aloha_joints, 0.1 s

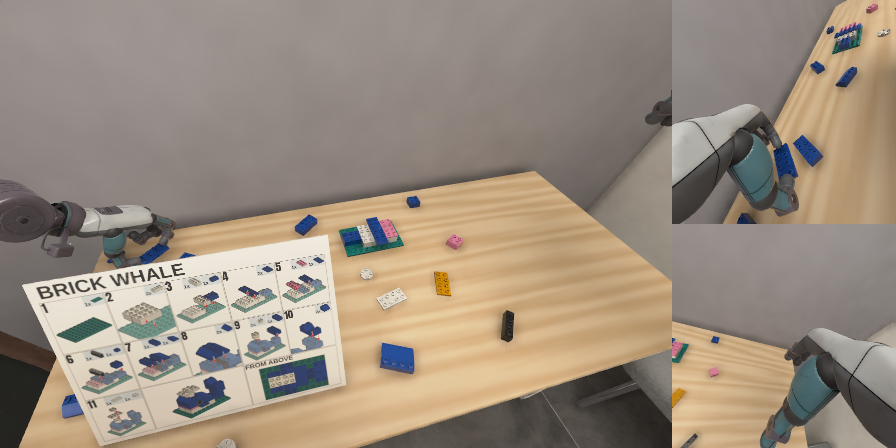R joints 90 69 -29 118 -109 95 -144, 655 -396 404, 0 0 -100, 100 0 0, 119, tips 21 -14 152, 30 130 154, 6 130 155. L joints 126 99 -116 117 79 -36 0, 547 521 68, 0 1 -100, -94 35 0, 31, tips 23 -22 137, 24 -92 137, 9 -54 86. Torso joints 403. Base. Head 11 46. Camera 226 15 595, 68 13 -72, 19 -98 0
[2.208, 1.731, -2.023, 2.049, 1.385, -0.637, -0.006, 0.26, 0.023, -0.022, 0.137, 0.024, -0.092, 0.137, 0.009, -0.054, 0.086, 1.573, 1.207, -0.508, 2.059, -1.902, 1.660, -2.506, 1.00, 0.021, -0.014, 0.152, 0.030, 0.130, 0.154, 0.006, 0.130, 0.155, 0.403, 0.000, 0.000, 0.000, 0.189, 0.807]

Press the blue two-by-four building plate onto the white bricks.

[2.203, 1.593, -2.028, 1.999, 1.631, -0.635, -0.357, 0.13, 0.024, -0.031, 0.136, 0.025, -0.084, 0.134, 0.009, -0.055, 0.085, 1.569, 1.209, -0.508, 2.060, -1.901, 1.657, -2.506, 1.00, 0.021, -0.014, 0.152, 0.030, 0.130, 0.154, 0.006, 0.130, 0.155, 0.404, 0.000, 0.000, 0.000, 0.186, 0.808]
